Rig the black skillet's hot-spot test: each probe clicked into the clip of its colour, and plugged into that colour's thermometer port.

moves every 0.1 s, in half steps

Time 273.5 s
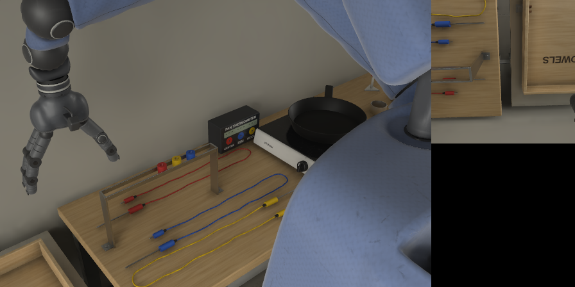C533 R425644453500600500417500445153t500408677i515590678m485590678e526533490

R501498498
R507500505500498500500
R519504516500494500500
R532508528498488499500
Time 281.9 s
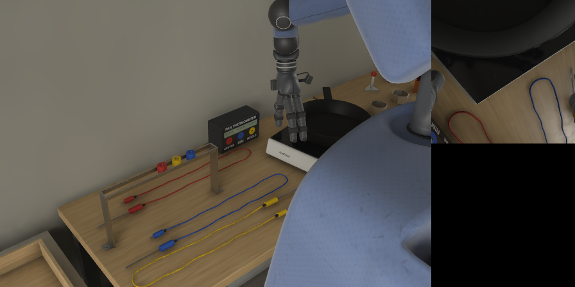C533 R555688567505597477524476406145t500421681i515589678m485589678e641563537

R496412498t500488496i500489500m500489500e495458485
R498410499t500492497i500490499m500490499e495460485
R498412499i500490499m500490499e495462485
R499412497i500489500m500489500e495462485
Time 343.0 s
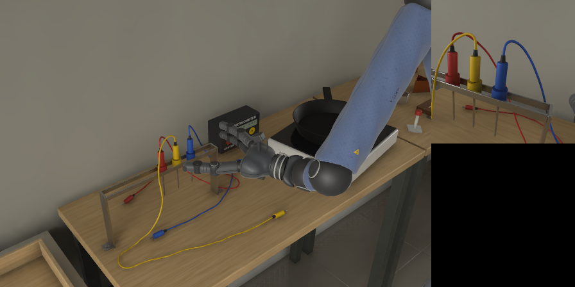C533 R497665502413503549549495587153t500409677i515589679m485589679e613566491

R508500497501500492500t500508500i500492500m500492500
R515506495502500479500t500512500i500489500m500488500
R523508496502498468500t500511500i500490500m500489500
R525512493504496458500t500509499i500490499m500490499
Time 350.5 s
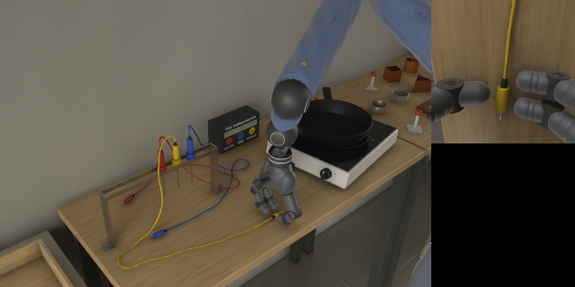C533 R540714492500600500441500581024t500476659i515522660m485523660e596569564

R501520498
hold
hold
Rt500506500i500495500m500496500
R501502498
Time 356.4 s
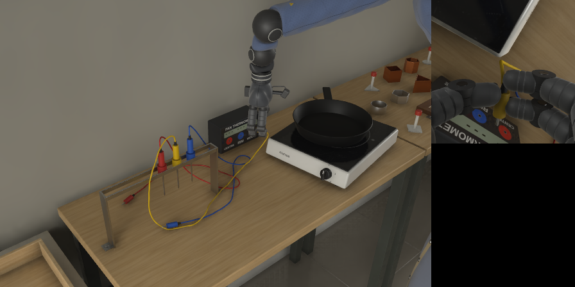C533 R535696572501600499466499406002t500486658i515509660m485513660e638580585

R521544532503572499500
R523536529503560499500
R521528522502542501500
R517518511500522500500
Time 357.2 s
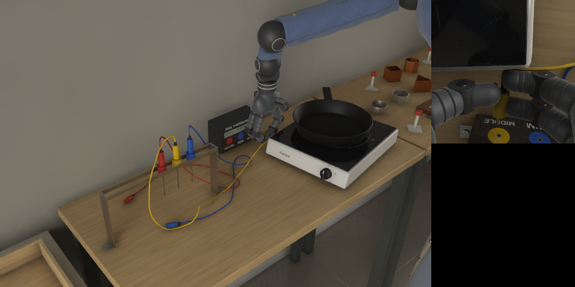C533 R540706579501600499427500432002t500486658i515508659m485513660e643589589

R496490500496498498500
R490486504493496495500
R489490506491494494500t500517489i500486492m500484491
R491496507491494494500t500514492i500489494m500486493
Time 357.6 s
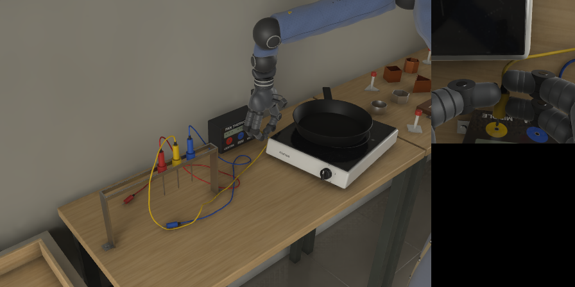C533 R538705580504600495429499430002t500486658i515508659m485513661e640588589

R494502509
R496506505m500486492
R495508502
R495506502
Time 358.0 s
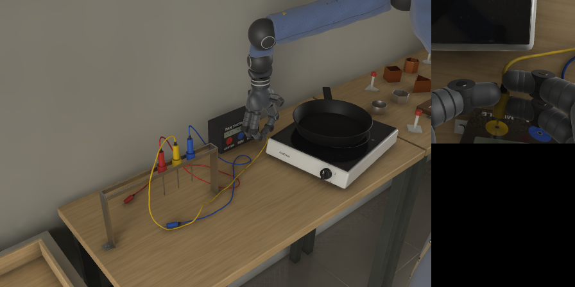C533 R537706581505600493429498429002t500486658i515509660m485513661e638589589

R495502502
R497498501e488498497
R497496501
R497494501500500500500
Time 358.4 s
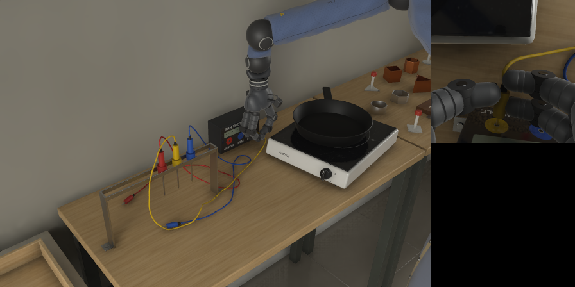C533 R536707582505600493429499429002t500486658i515509660m485513661e636588588

hold
hold
hold
R498498499506504502500t500518489i500486492m500483490
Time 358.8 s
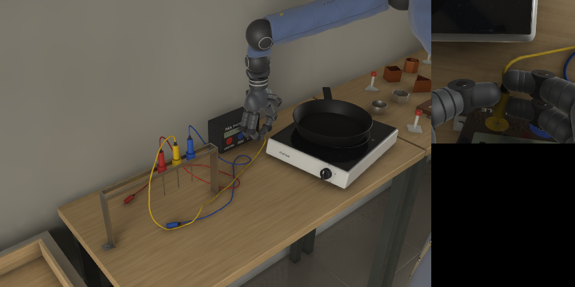C533 R536707583505600493429499429002t500486658i515509660m485513661e636588588

R496500498509508506500t500519487i500484490m500482489
R496500498510510508500t500520486m500481488
R496498500510510508500
R494496504
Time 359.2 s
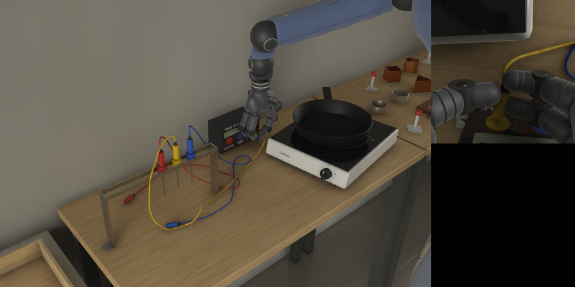C533 R535708583501600498426499433002t500486658i515509660m485513661e639589589

R493496508
R492496510502502501500
R489496511
R488496514
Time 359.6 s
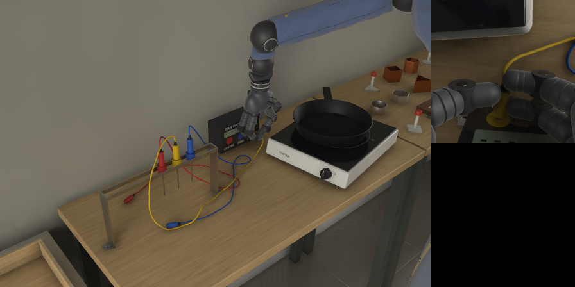C533 R535708584500600500424500435002t500486658i515509659m485513661e638590589

R484496517500500500500
hold
hold
hold
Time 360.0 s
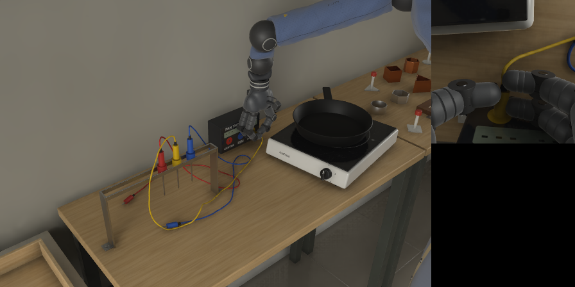C533 R534708585500600500424500434002t500486658i515508659m485513661e638590589

hold
R493496506
R498496499t500520487
R499496497t500513491i500491494m500487492
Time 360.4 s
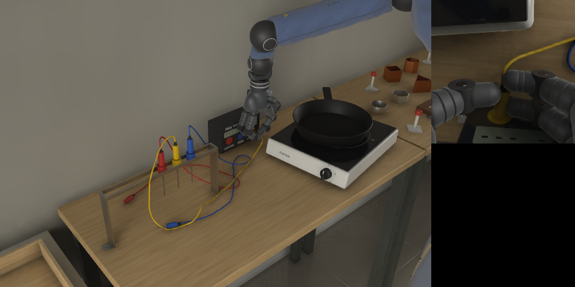C533 R534708585500600500424500434002t500486658i515508659m485513661e638590589

R500496494t500500498i500504499m500500497
R500496494t500491501i500513501m500508499
R500496494t500490501i500514501m500510499
R503496493t500490502i500512501m500509500
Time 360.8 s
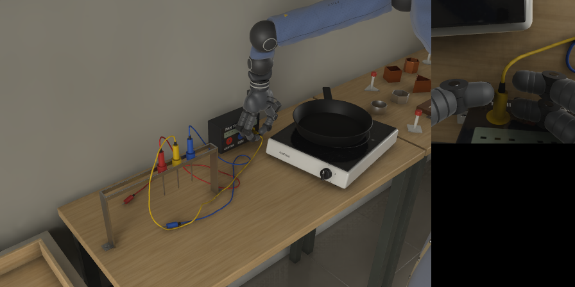C533 R534708584500600500424500435020t500478658i515520660m485521660e639590589

Rt500495500i500505500m500504500
Rt500499500i500501500
hold
Rt500501500
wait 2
R502498496500502500500
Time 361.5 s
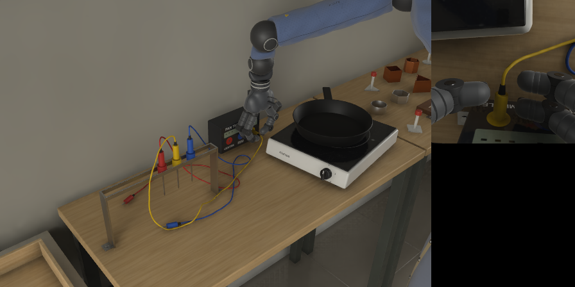C533 R535708584500600500424500435025t500476658i515523660m485523660e639590589

R503498497
R503498499500502500500
R503496499
R503496499
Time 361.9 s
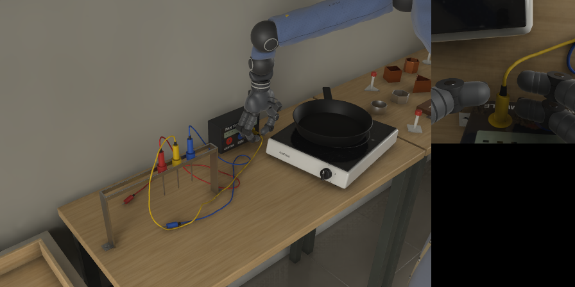C533 R535708584500600500423500436025t500476658i515523660m485523660e639590589

Rt500504500i500496500m500496500
Rt500505500i500495500m500495500
Rm500495500
Rt500503500i500495500m500495500
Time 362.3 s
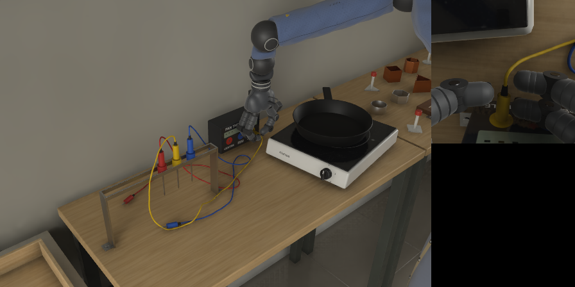C533 R535708584500600500423500436017t500480658i515519660m485519660e640590589

Rt500503500i500495500m500495500
Rt500503500i500495500m500495500
Rt500503500i500495500m500501500
Rt500504500i500495500m500501500
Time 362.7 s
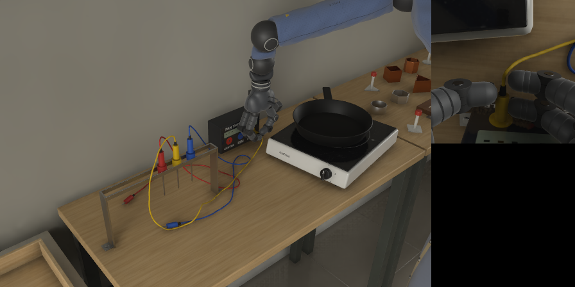C533 R535708584500600500423500436010t500483659i515514660m485515661e640590589

Rt500499500i500495501
Ri500495500
Ri500495500
Ri500494500
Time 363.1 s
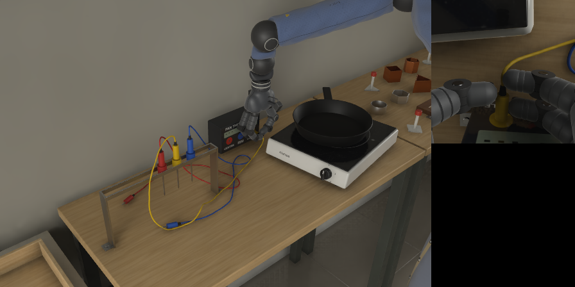C533 R535708584500600500423500436008t500482659i515508661m485517660e640590589

Ri500494500
Rt500509496i500494496m500493497
Rt500517491i500488491m500487493
Rt500522486i500484487m500482490
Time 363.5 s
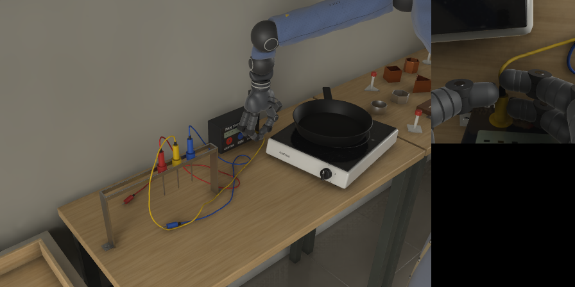C533 R535708584500600500423500436002t500485658i515505660m485514659e640590589

Rt500519489i500485490m500485492
Rt500516491i500487492m500486493
Ri500487492m500485493
Rt500518488i500484490m500483491
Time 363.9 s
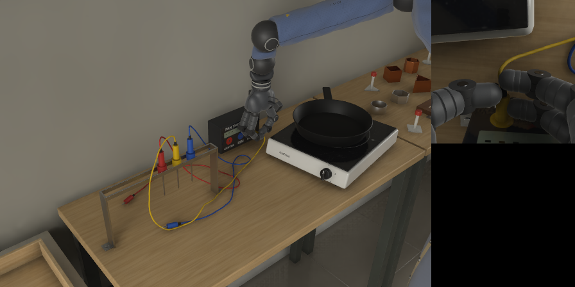C533 R535708584500600500423500436000t500487657i515505660m485515659e640590589

Rm500482491
Rt500519488
hold
Ri500484489
R497498501
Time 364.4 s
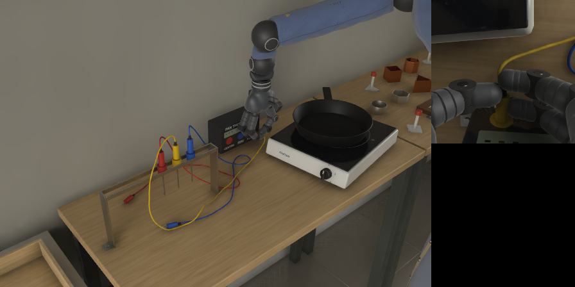C533 R535708584500600500423500436000t500487657i515504660m485514660e640590589

R494498504
R493498508
R490498509
R490498509
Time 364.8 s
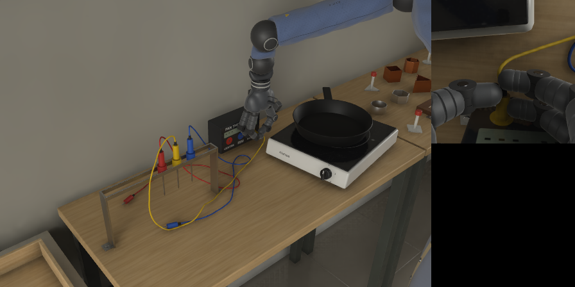C533 R535707584500600500423500436000t500487657i515504660m485514660e639590589

R489498511e488498497
hold
hold
R496498505
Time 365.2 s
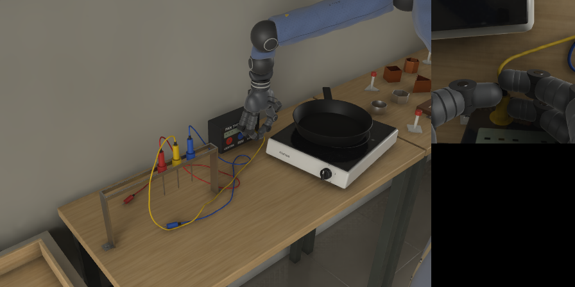C533 R535707584500600500423500436000t500487657i515504660m485514660e639590589

R501498498
R502498494
R502498494
R502498494
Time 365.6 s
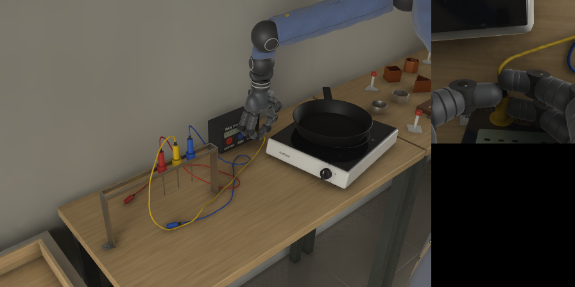C533 R535708584500600500423500436000t500487657i515504660m485514660e640590589

hold
hold
R502498494
hold
R503498493
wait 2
Rt500517489i500487491m500484491
R503496493t500506495i500499496m500493496
Rt500493499i500513499m500504499
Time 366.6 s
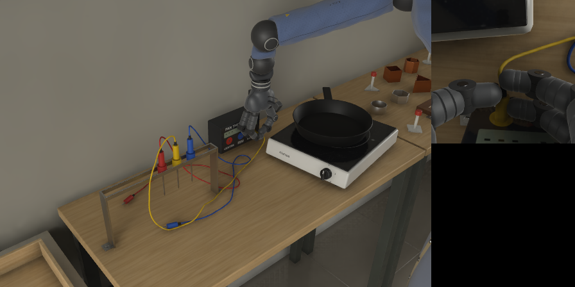C533 R535707584500600500423500436000t500487658i515505660m485514660e640589589

R503494493t500489501i500517500m500508500
Rt500488502i500517501m500509501
R501496498t500493502i500510501
Rt500498500i500503500m500502500
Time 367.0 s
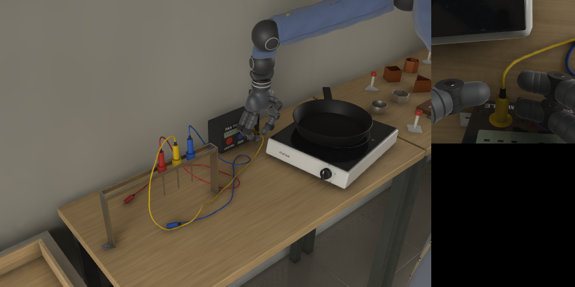C533 R535707584500600500423500436025t500475659i515523660m485522660e640589589

hold
Rt500501500i500499500
R502488496
R502480496
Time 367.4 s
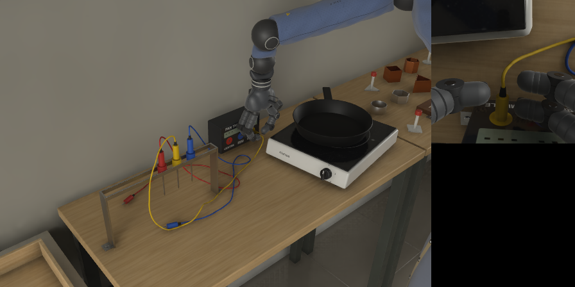C533 R535706584500600500423500436025t500476658i515523660m485523660e640589589

R501470498
R500464494
R496460472500494500500e495478491
R492458449500486500500t500495500i500505500m500504500
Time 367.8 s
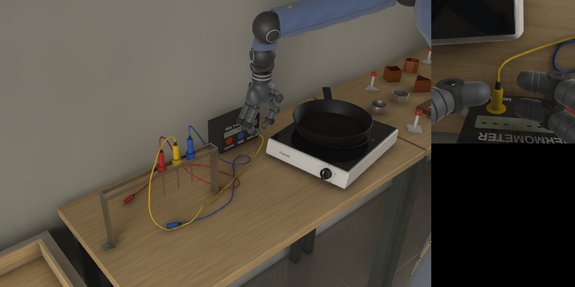C533 R535699580500600500425500433024t500476659i515523660m485523660e641586588

R492458425501476498500t500487501i500513501m500513501
R489460411501468498500t500485508i500521514m500521514
R487464400500466500500t500477517i500525518m500525518e474472485
R486470395500466500500t500474516i500521513m500521513e470472483
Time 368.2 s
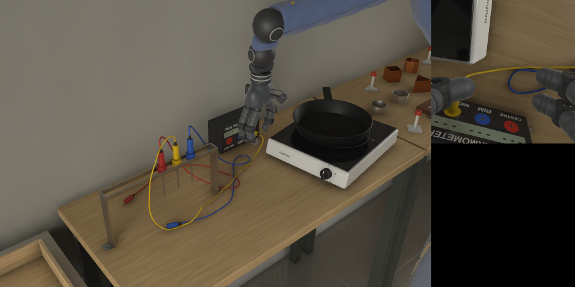C533 R533691561500600501442500418071t500454671i515548675m485548675e636579585

R488476391500466500500t500471509i500521505m500521505e464478483
R488480391498466499500t500473502i500526501m500526501e462480482
R486482391498466499500t500480500i500523501m500523501e456480480
R484486390498466499500t500489499e450482480
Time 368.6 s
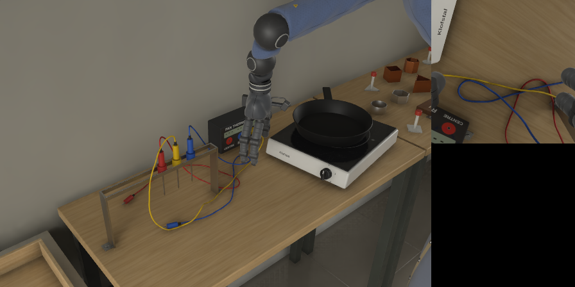C533 R530688538500600501465501406131t500422677i515576678m485575678e628573580

R485490388498466499500e446484478
R485494388498466499500e443486475
R482496389498466499500e441488474
R480496390498466499500e435488469
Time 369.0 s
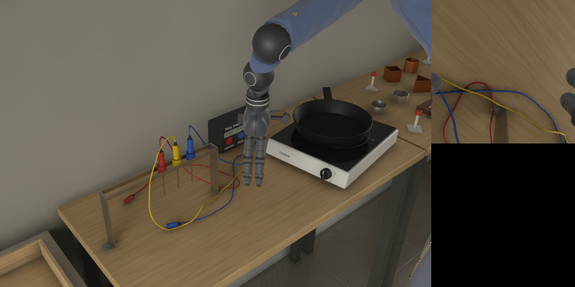C533 R527687514500600501490501400136t500420677i515578678m485578678e614568573

R475498391498466499500e430490465
R473502392497466501500e426492459
R468506392499466502500e423494456
R464508397500466500500e418498452
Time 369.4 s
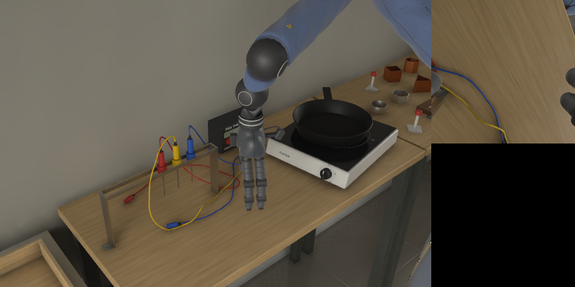C533 R521688492500600501516501401136t500420677i515579678m485578678e597565563

R455514399498466499500e415504448
R447518407497466501500e416508446
R437526416499466502500e415516444
R428530428499466502500e417522443
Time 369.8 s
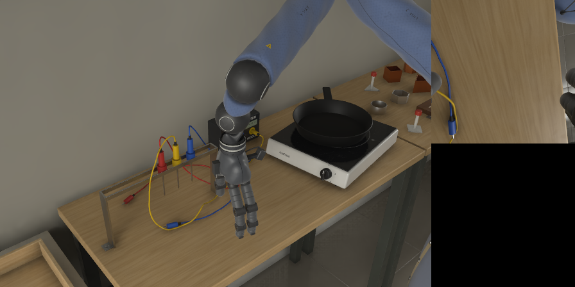C533 R508693473501600501541501409136t500420677i515579678m485578678e578565549

R426532442500466500500e425524446
R427530457499468502500e437522453
R433528473499474502500e450522463
R444526490499482502500e463522474
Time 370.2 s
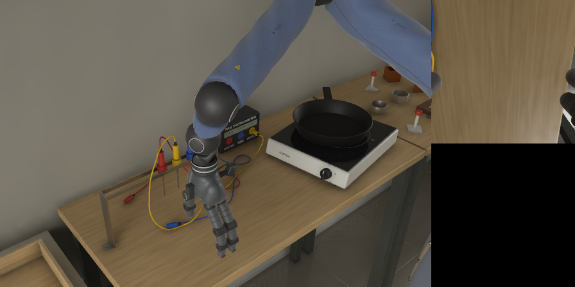C533 R493700464501600501560500420136t500420677i515579678m485578678e563569537

R450520512499490502500
R456516529
R460518534
R462516530
